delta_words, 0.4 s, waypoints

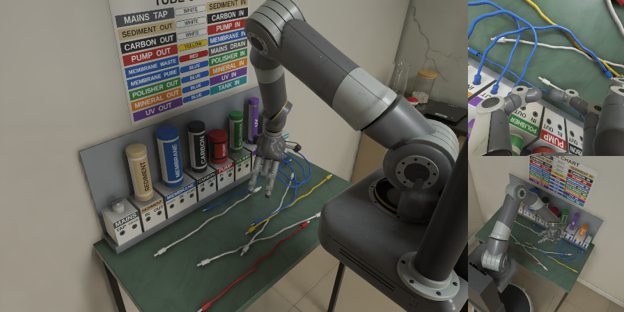R 123 741 1027, -4 99 15, -31 13 -94, 13, tips 0 -19 158, 30 122 159, 0 17 160, -30 125 157. Base. Camera 1715, 0 55 84, 100 0 0

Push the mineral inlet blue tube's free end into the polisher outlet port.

R left 13 down 10 near 79 tipnear 5 ccw 27 tipright 2 open 1t500500500i500504496m500500500r500500500 B500500500
